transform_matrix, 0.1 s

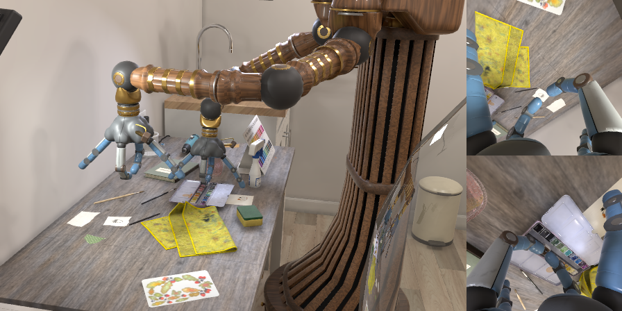R 541 73 30, 5 12 -99, 17 98 12, 9, tips 0 -14 162, 136 0 165, 0 15 163, -137 0 165. L 723 499 219, 0 -1 -100, 17 99 0, 20, tips 0 20 163, 146 0 157, 0 -20 163, -146 0 157. Base. Camera 417 1830 749, 1 -95 -33, -100 -2 3
right matrix: -0.985 0.169 0.045 0.541 0.174 0.978 0.115 0.073 -0.025 0.121 -0.992 0.030; gripper: 0.009; thumb: 0.000 -0.014 0.162; index: 0.136 0.000 0.165; middle: 0.000 0.015 0.163; ring: -0.137 0.000 0.165
left matrix: -0.986 0.167 0.002 0.723 0.167 0.986 -0.005 0.499 -0.003 -0.005 -1.000 0.219; gripper: 0.020; thumb: 0.000 0.020 0.163; index: 0.146 0.000 0.157; middle: 0.000 -0.020 0.163; ring: -0.146 0.000 0.157
base: 0.000 0.000 0.000

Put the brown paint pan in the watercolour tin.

right matrix: -0.985 0.169 0.045 0.541 0.173 0.978 0.115 0.073 -0.025 0.121 -0.992 0.030; gripper: 0.006; thumb: 0.000 -0.013 0.162; middle: 0.001 0.012 0.161; ring: -0.138 0.000 0.164
left matrix: -0.986 0.167 0.002 0.723 0.167 0.986 -0.004 0.499 -0.003 -0.003 -1.000 0.219
